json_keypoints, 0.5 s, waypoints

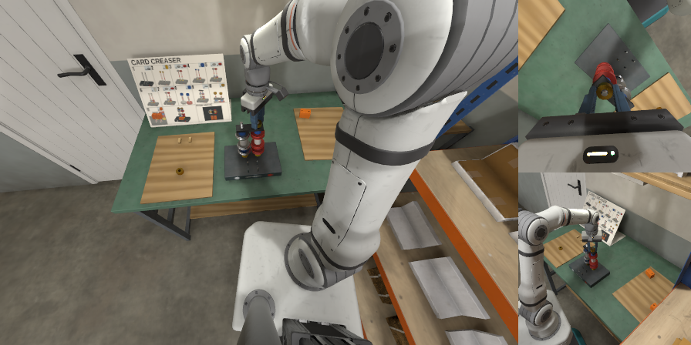R 466 205 218, 0 0 -100, -88 47 0, 29. Base. Camera -8 156 646, 53 5 -85, 9 -100 0
{"arm": {"points": [466.6, 205.1, 338.4, 487.9, 193.3, 218.4, 444.1, 216.3, 218.5]}, "base": [0.0, 0.0, 0.000]}

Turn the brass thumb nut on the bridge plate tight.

{"arm": {"points": [466.9, 205.8, 337.1, 465.9, 194.3, 217.1, 466.2, 215.7, 217.0]}, "base": [-0.1, 0.1, 0.000]}
